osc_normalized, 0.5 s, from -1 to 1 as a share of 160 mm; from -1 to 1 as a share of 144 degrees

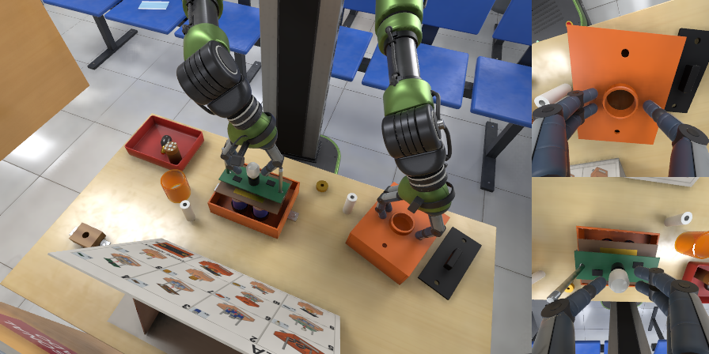R 509 32 144, 0 -6 -100, 4 -100 6, 39, tips 0 -28 145, 12 27 146, -12 28 146. L 514 361 75, 0 -1 -100, 46 89 -1, 62, tips 0 40 146, 12 -39 147, -12 -39 147. Base. Camera 888 181 693, -54 -17 -82, -28 96 -2

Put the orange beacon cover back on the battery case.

[-0.003, 0.008, 0.004, 0.000, 0.001, 0.009, 0.37, 0.000, 0.000, 0.000, 0.000, 0.000, 0.000, 0.000, 0.000, 0.000, -0.002, 0.006, -0.001, 0.000, 0.000, 0.000, 0.01, 0.000, 0.000, 0.000, 0.000, 0.000, 0.000, 0.000, 0.000, 0.000, 0.000, 0.000, 0.000]
